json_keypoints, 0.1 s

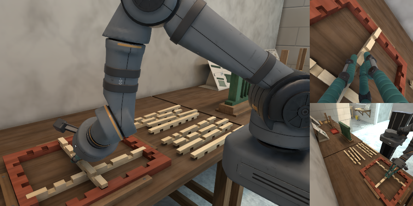R 518 355 45, 78 -1 -63, 63 -1 78, 21. Base. Camera -52 563 397, 70 -64 -31, -67 -74 1
{"arm": {"points": [424.5, 355.5, 120.5, 504.8, 354.9, 29.0, 530.6, 354.4, 60.9]}, "base": [0.0, 0.0, 0.000]}

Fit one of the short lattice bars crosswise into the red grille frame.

{"arm": {"points": [424.5, 356.4, 117.1, 508.6, 355.8, 30.3, 527.0, 355.4, 53.0]}}
